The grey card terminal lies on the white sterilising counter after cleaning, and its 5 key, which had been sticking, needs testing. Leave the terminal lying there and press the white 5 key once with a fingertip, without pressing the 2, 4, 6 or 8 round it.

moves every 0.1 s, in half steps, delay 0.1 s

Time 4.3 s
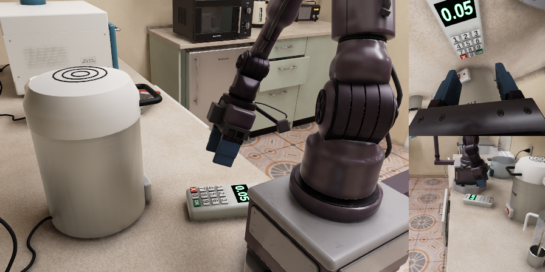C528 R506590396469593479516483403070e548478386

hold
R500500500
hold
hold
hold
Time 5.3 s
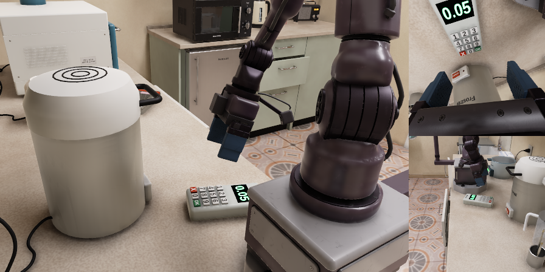C528 R507587396469593478516482403094e549476382

hold
hold
hold
hold
hold
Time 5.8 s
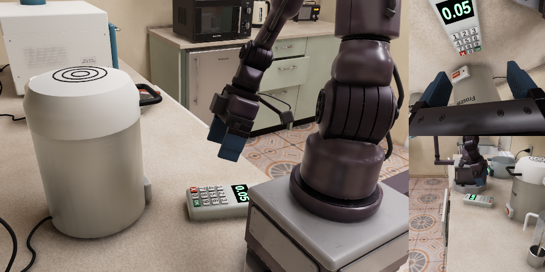C528 R507587396469593478516482403094e549476382

done
